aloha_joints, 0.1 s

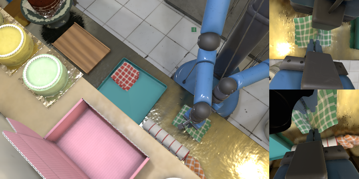R joints -34 33 57 -4 -85 -142, 558 87 894, 11 -1 -99, 8 100 0, 8. L joints -23 -10 109 -11 -69 19, 472 94 900, 53 -4 -85, -8 -100 -1, 9. Torso joints 776. Base. Camera 863 78 2078, -20 -26 -94, -69 73 -5
[-0.394, -0.166, 1.894, -0.183, -1.198, 0.334, 0.10, -0.591, 0.577, 0.987, -0.068, -1.479, -2.470, 0.08, 0.776, 0.000, 0.000, 0.000]

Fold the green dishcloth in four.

[-0.393, -0.167, 1.906, -0.178, -1.207, 0.324, 0.05, -0.591, 0.578, 0.995, -0.068, -1.490, -2.464, 0.04, 0.776, 0.000, 0.000, 0.000]
